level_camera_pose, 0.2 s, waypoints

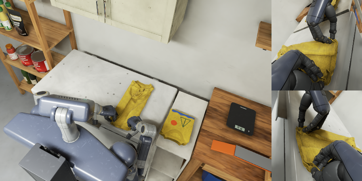R 37 1197 669, -7 99 13, -50 -15 85, 0, tips 16 44 121, 21 59 124, 4 58 124, -12 57 122, -27 58 110. L -87 1193 721, 14 99 4, -95 15 -27, 4, tips 15 -35 125, 22 -54 126, 4 -55 125, -13 -53 122, -28 -57 109. Base. Camera 1211, 4 77 63, 100 -5 0
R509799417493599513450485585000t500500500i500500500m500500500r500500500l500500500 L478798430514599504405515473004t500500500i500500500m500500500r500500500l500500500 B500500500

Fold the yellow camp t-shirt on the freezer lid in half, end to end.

R509800418493599512450486585000t502519491i499486495m501494498r500500499l500498500 L479799431514599504405514473000t500490500i499508498m500509500r500506500l500508500
